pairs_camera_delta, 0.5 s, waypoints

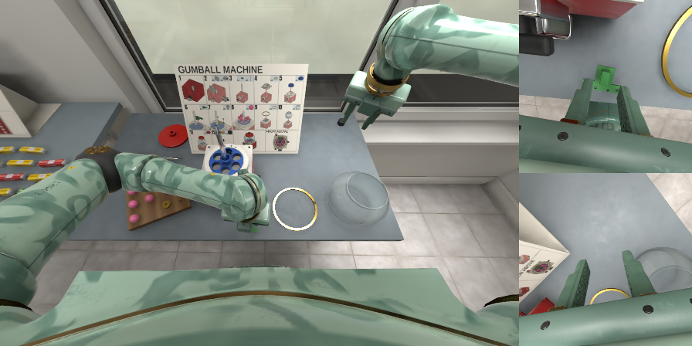R 261 -142 468, 11 33 94, 87 43 -25, 42. L -30 138 504, 0 46 89, 99 10 -6, 32. Base. Head 0 60. Camera 557, 0 -50 -86

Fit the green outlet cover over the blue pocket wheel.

R: position x=+0 y=+0 z=+0 | L: position x=-2 y=+16 z=+31 rotation rx=+0.1 ry=-0.3 rz=-0.8 | base forward=+0 left=+0 turn_left=+0.0
